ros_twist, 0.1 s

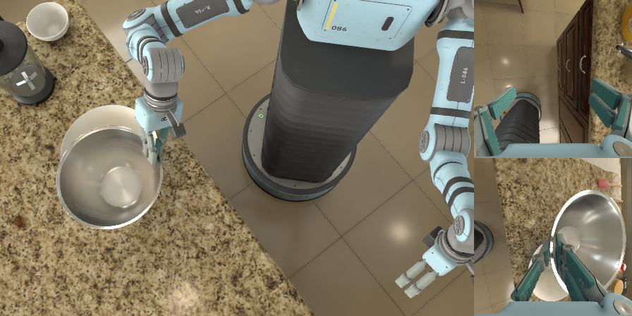R 404 -405 239, 47 -14 -87, 56 -72 42, 9. L 568 212 180, 28 0 -96, 67 -71 20, 120. Camera 657 -187 1166, -27 -4 -96, -14 99 0

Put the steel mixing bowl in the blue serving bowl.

right_twist: {linear: {x: -0.067, y: -0.060, z: -0.055}, angular: {x: -0.09, y: 0.04, z: -0.68}}
right_gripper: {position: 0.001}
left_twist: {linear: {x: 0.000, y: 0.000, z: 0.000}, angular: {x: 0.00, y: 0.00, z: 0.00}}
left_gripper: {position: 0.120}
